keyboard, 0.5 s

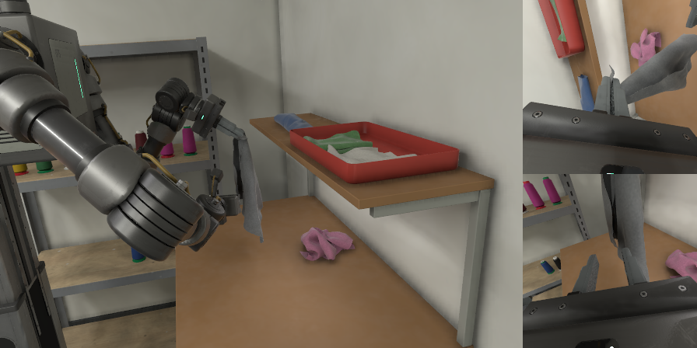R -120 365 960, 14 20 97, 99 -7 -13, 37. L -78 200 1035, 82 57 -3, -54 79 29, 3. Base. Camera 592, -2 30 95, 100 7 0

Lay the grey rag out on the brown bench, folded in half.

R> d5 f5 w11 L> z3
